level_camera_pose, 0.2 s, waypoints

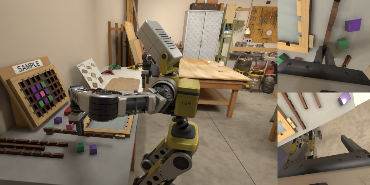R 68 404 1284, 0 100 0, 29 0 96, 110. L -268 483 721, 0 100 1, -12 1 -99, 11. Base. Camera 536, 1 35 94, 100 -3 0
R517601571500600500529500596110 L433621430500600501488501401011 B500500500

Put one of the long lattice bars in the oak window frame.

L440617439500600500465500406000
